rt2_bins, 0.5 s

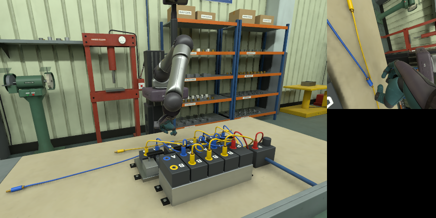R 456 -115 874, -14 47 -87, -92 -38 -6, 10, tips 17 29 106, 18 65 108, 6 43 75, -10 40 66, -21 39 59. Base. Camera 1193 -436 1212, -90 35 -25, 37 93 -3

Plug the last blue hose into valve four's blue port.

0 127 129 114 136 142 91 229 128 128 128 128 128 128 128 128 128 128 128 128 128 128 128 128 128 128
